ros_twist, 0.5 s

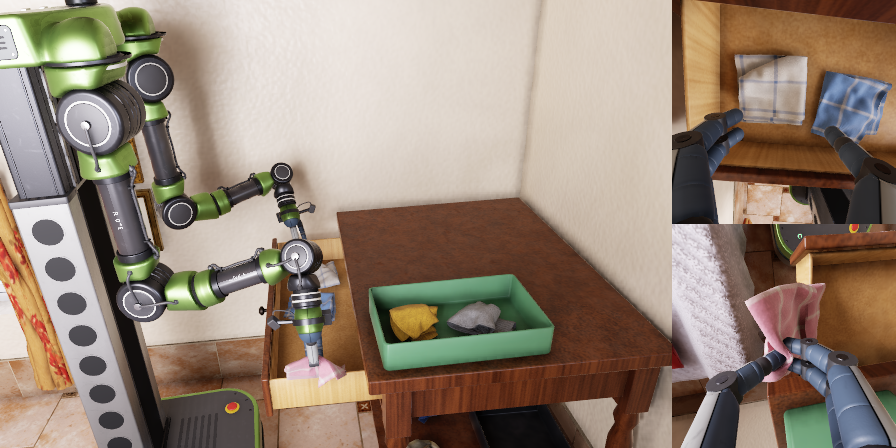R 416 -329 808, 4 12 -99, 8 99 13, 0, tips 0 -6 141, 12 7 144, -12 6 144. L 443 285 762, 21 -2 -98, -8 -100 0, 90, tips 0 54 146, 12 -53 147, -12 -52 147. Base. Camera 363 -1187 1542, 12 89 -43, 99 -16 -5

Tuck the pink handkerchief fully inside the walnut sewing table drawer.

right_twist: {linear: {x: -0.002, y: -0.029, z: 0.008}, angular: {x: -0.04, y: 0.00, z: 0.00}}
right_gripper: {position: 0.000}
right_thumb: {thumb_x: 0.000, thumb_y: 0.000, thumb_z: 0.000}
right_index: {index_x: 0.000, index_y: 0.000, index_z: 0.000}
right_middle: {middle_x: 0.000, middle_y: 0.000, middle_z: 0.000}
left_twist: {linear: {x: 0.000, y: 0.000, z: 0.000}, angular: {x: 0.00, y: 0.00, z: 0.00}}
left_gripper: {position: 0.090}
left_thumb: {thumb_x: 0.000, thumb_y: 0.000, thumb_z: 0.000}
left_index: {index_x: 0.000, index_y: 0.000, index_z: 0.000}
left_middle: {middle_x: 0.000, middle_y: 0.000, middle_z: 0.000}
cmd_vel: {linear: {x: 0.000, y: 0.000}, angular: {z: 0.000}}
